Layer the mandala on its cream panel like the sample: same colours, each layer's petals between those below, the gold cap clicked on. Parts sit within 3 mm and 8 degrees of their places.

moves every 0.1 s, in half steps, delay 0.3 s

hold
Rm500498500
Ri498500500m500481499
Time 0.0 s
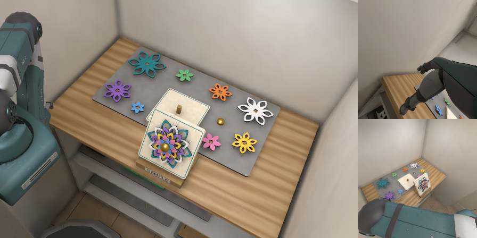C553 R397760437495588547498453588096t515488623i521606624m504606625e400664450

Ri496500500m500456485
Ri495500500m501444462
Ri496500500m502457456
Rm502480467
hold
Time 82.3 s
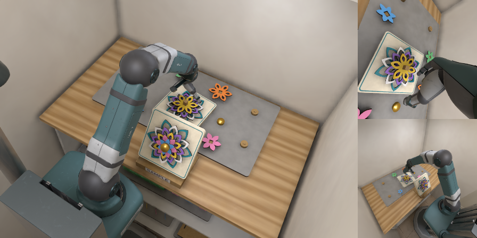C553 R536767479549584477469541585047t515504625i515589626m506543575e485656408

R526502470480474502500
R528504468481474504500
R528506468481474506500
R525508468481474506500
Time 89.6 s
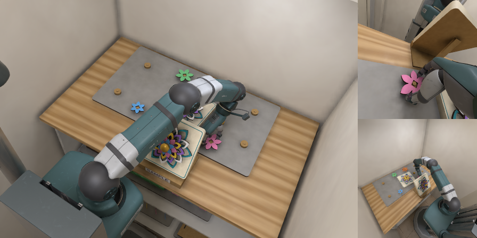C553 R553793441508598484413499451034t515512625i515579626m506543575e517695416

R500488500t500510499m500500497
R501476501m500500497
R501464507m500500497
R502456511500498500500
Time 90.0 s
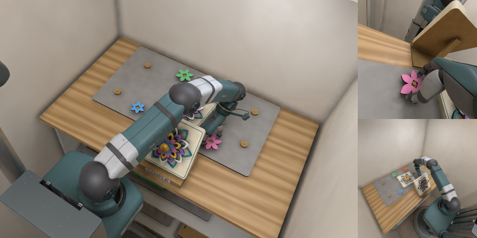C553 R553793441508598484413499451032t515513625i515577625m506543572e517695416

R502460514m500500497
R502468514500498500500
R500482508t501511499m500500497
R500494503
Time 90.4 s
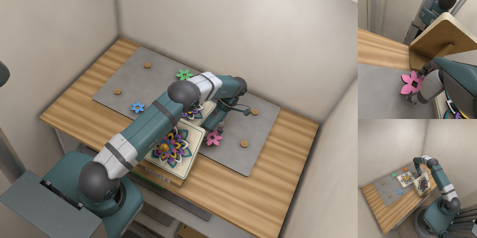C553 R553786443508598484413499451032t515513624i515576625m506543568e515692416

hold
Rm500501498
hold
R501496504499504496500
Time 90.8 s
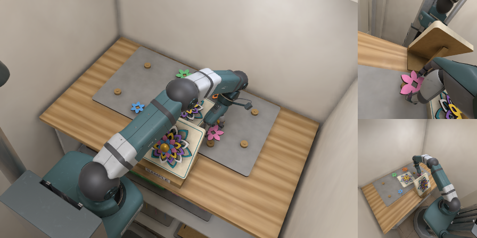C553 R554782445508598484414499450032t515513624i515576625m506543565e515691416

R503490509498510489500
R501484513496516481500
R501480516496520479500
R501478518497524476500
R499480520498526474500
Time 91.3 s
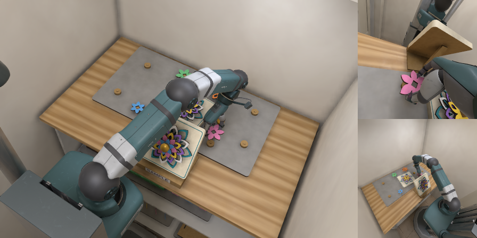C553 R554781446511598483412502453032t515513624i515576625m506544563e514690416

R497482520499526476500
R497482520501526477500
R497482520501526477500
R495484521502528479500
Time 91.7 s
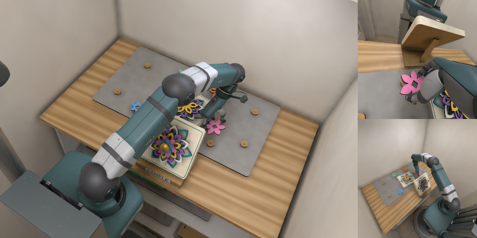C553 R554777449525594477407517468032t515513624i515576625m506544563e511685416

R495486521502528479500
R495486521503528480500
R492486521503528480500
R489488521505528482500
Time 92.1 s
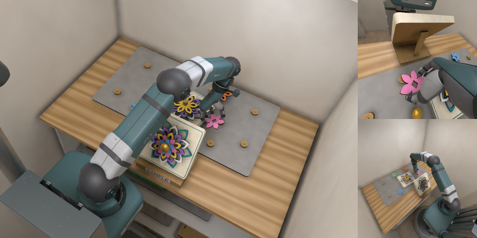C553 R554773454535589472406533487032t515513624i515576625m506544563e507680416

R491490522505530482500
R492490521506530483500
R491492520508530485500
R489492521509530483500
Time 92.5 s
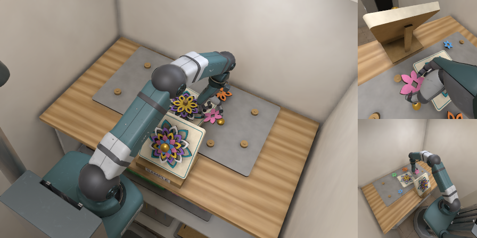C553 R552770458542584465412547508032t515513624i515576625m506544563e504676416

R488492522509530486500
R488492522509530486500
R487496521510530488500
R487496521510532488500
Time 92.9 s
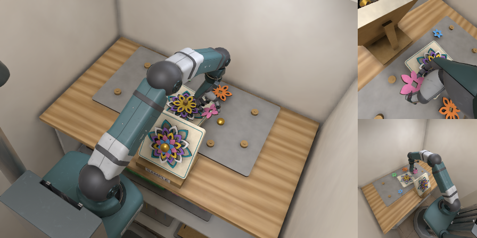C553 R550768463543581460423556529032t515513624i515576625m506544563e501673416

R488494519512532489500
R485496519513532491500
R485498519513530491500
R485500519514532492500
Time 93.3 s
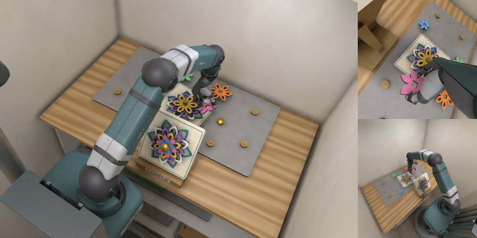C553 R547767467541579455438560550032t515513624i515576625m506544563e498670415

R485500519514532492500
R485498519516532493500
R484500518516532493500
R484502518517532495500
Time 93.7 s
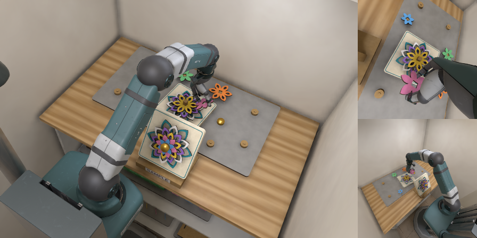C553 R544767472536581453456559568032t515513624i515576625m506544563e495667414

R484504515516532496500
R484504515517532498500
R484504515518532499500
R485506514518532499500
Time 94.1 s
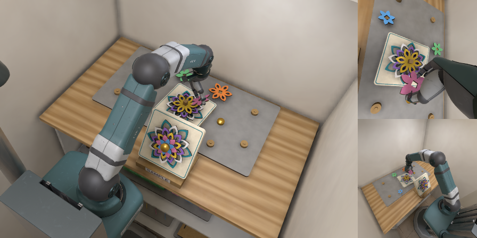C553 R541767475530584455475553581032t515513624i515576625m506544563e492663413

R485506514520530501500
R484506512520530501500
R484508509521530502500
R486510508521532502500
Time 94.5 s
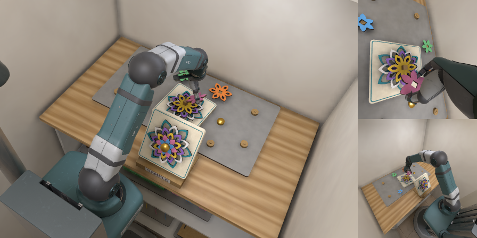C553 R537768479520590460499541591032t515513624i515576625m506544563e489661411

R487510509523532504500
R487512509521530505500
R487512507521530505500
R487514504522530506500
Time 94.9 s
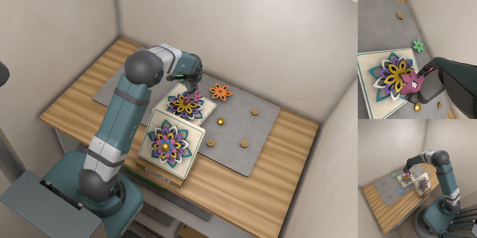C553 R533770482511595471521527594032t515513624i515576625m506544563e487659409

R489514502522530506500
R489514502524528508500
R490514501522526506500
R493512501520522506500
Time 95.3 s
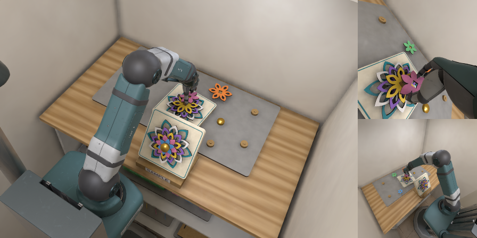C553 R530773484502599485541513590032t515513624i515576625m506544563e486657409

R494510500514516506500
R496508498508510503500
R499504499504504502500
hold
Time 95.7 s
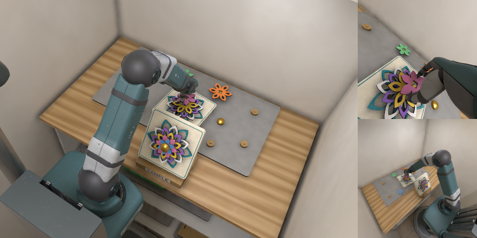C553 R528776485496600502558501582032t515513624i515576625m506544563e486657408

hold
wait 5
R500506500
R501514501
R501514501
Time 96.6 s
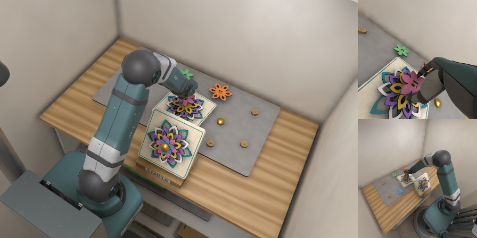C553 R527777485494600506561499579032t515513624i515576625m506544563e486657408

R501512499
R500512497
R500512500
R500514500
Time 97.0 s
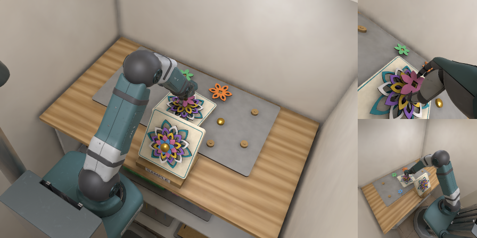C553 R528779485494600506561499579032t515513624i515576625m506544563e487658410

R500516500
R500512500
hold
hold
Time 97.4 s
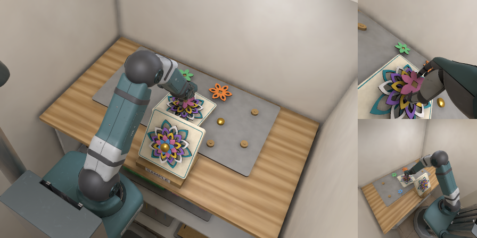C553 R528782485494600506561499579032t515513624i515576625m506544563e488660411

hold
Rt501505500i501495500
R499500499t500499500i500499500
Rt500498500i500502500
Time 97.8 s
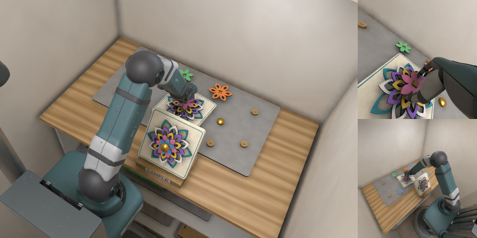C553 R528783485494600506561499579032t515513624i515576625m506544563e488661412

Rt500496500i500504500
Rt500494500i500508500m500499503
Rt501494500i500508500m500499506
Rt501498500i500505500m500499508
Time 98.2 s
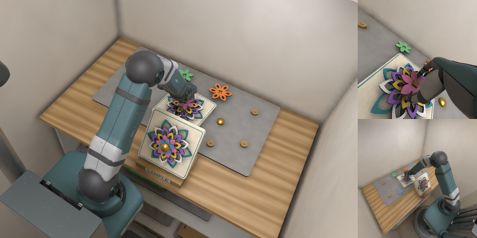C553 R528783485494600506561499579034t514512624i515577625m506544563e488661412

Rt501501500m500500506
Rt500502500m500500505
Rm500501504
hold
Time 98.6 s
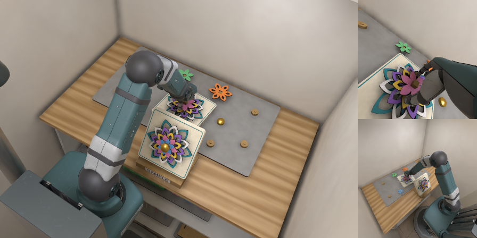C553 R527783485494600506561499579043t515506624i515586625m506543568e488661412

R499500499
hold
hold
hold
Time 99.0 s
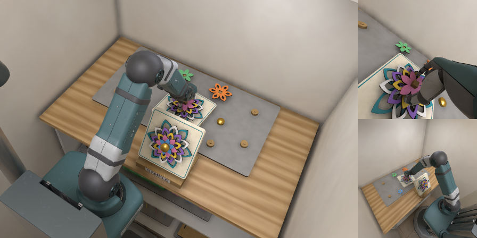C553 R527783485494600506561499579042t515508624i515586625m506544574e488661412

R500496500
R500492500
R500478500
R494466500
R469462499503500503500
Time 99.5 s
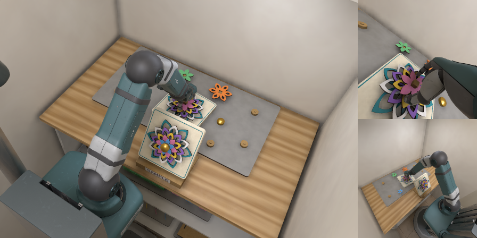C553 R527783485494600506561499579042t515508624i515586625m506544574e488660411

R438468498505502506500
R414484499508500509500
R400498498508500512500
R394506498508498512500
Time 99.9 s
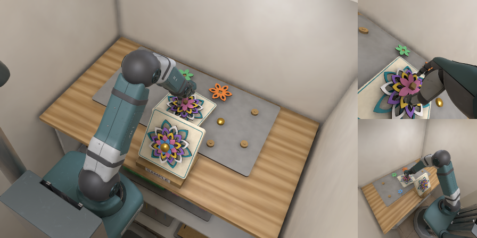C553 R525777484493600507561499579042t515508624i515586625m506544574e485657408

R394510498508496512500
R395512497508496512500
R400514498508496512500
R412520500507496510500
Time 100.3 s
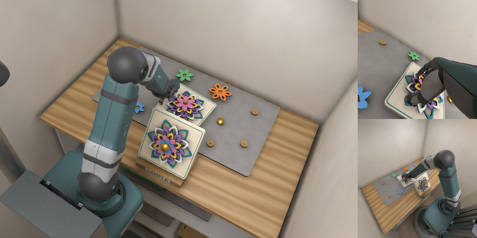C553 R505775484486598513561499579042t515508624i515586625m506544574e477652406

R426526500505496509500
R448532500504496507500
R465534500
R482528501
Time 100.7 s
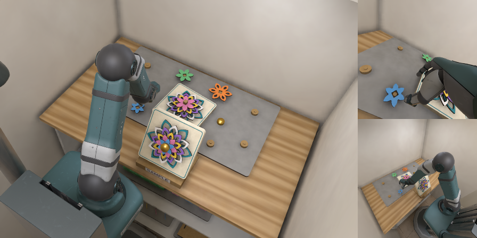C553 R486778484479596517559498581042t515508624i515586625m506544574e470652408

R493518501
hold
R500502500
hold
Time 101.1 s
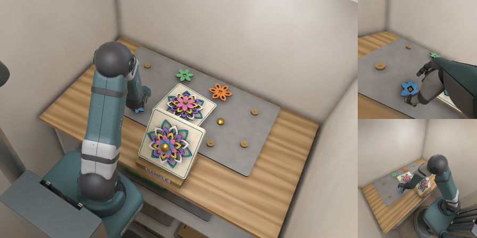C553 R476785484475595519557499582042t515508624i515586625m506544574e468656413

hold
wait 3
R500518500
R500536500
R500538500499498499500
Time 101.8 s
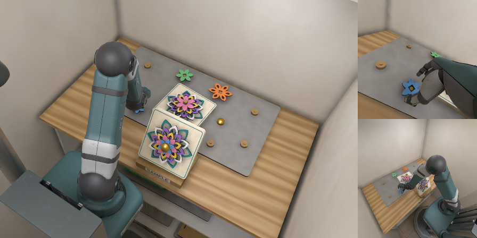C553 R476786484475595519557499582042t515508624i515586625m506544574e469656414

R500528500499494496500
R499514501495488491500
R499504501492480486500
R497498503491474481500
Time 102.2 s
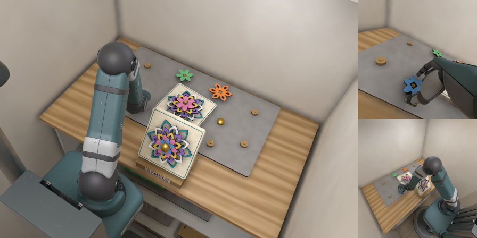C553 R476792484475595518557499582042t515508624i515586625m506544574e469660419

R497498503489470480500
R497498503491470478500
R496498501494470479500
R496500501494468479500
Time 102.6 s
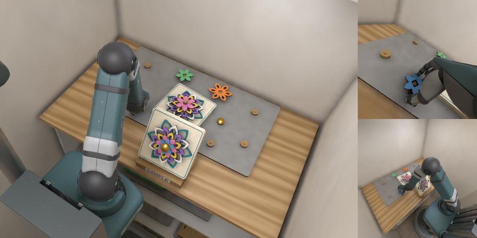C553 R476794484482598511545499589042t515508624i515586625m506544574e469661420

R496500501494468479500
R496500501496470479500
R496500501499470479500
R494500500499468479500
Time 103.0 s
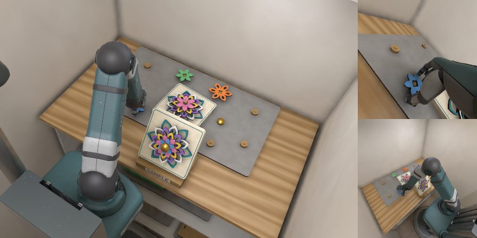C553 R476793484497600502523498597042t515508624i515586625m506544574e468661419

R496500498499468476500
R496500498501470477500
R494502497504470477500
R494502497505470476500
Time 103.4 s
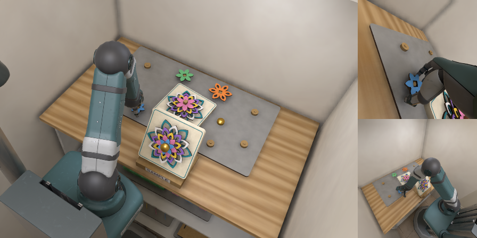C553 R476794484513599502500499600042t515508624i515586625m506544574e467661420

R496502496505472476500
R497502497508472476500
R497502497508474476500
R497500497508480482500
